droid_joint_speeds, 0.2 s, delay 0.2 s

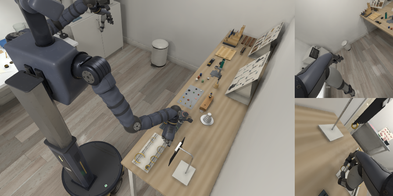R joints -6 31 22 68 12 -106 139, 213 -579 834, 1 6 -100, -99 -16 -2, 10, tips 18 29 106, 18 64 108, 6 44 67, -10 42 59, -22 41 53. L joints 78 18 -54 104 46 -112 62, 546 43 1322, 0 0 -100, -100 0 0, 96, tips 15 12 123, 21 -106 124, 4 -106 125, -13 -107 122, -28 -104 102. Torso joints 900. Base. Camera -421 -689 1945, 61 27 -74, 43 -90 3

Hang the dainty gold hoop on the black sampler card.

[-0.56, 0.00, -0.17, 0.70, -0.13, 0.31, -0.34, 0.92, 0.000, 0.000, 0.000, 0.000, 0.000, 0.000, 0.000, 0.000, 0.000, 0.000, 0.000, 0.000, 0.000, 0.000, 0.000, 0.00, 0.00, 0.00, 0.01, 0.00, 0.00, 0.00, 0.00, 0.000, 0.000, 0.000, 0.000, 0.000, 0.000, 0.000, 0.000, 0.000, 0.000, 0.000, 0.000, 0.000, 0.000, 0.000, 0.000, 0.000, 0.000, 0.00]
